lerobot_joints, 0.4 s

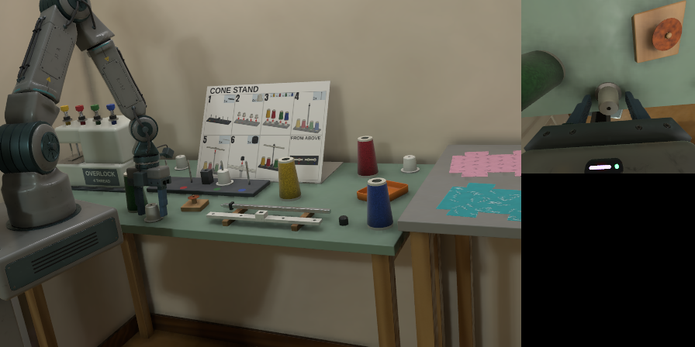R joints -26 38 -25 136 39 21 -46, 372 17 24, -13 -4 -99, 23 -97 1, 62. Torso joints 484. Base. Camera -608 -1277 595, 71 64 -30, 63 -76 -13
{"j1.pos": -26.4, "j2.pos": 37.8, "j3.pos": -24.7, "j4.pos": 135.8, "j5.pos": 39.1, "j6.pos": 21.5, "j7.pos": -45.8, "grip.pos": 57, "t1.pos": 484.1, "forward.pos": 0.0, "left.pos": 0.0, "turn_left.pos": 0.0}

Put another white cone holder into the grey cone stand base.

{"j1.pos": -26.4, "j2.pos": 37.9, "j3.pos": -24.6, "j4.pos": 135.8, "j5.pos": 39.2, "j6.pos": 21.4, "j7.pos": -45.8, "grip.pos": 24, "t1.pos": 484.1, "forward.pos": 0.0, "left.pos": 0.0, "turn_left.pos": 0.0}
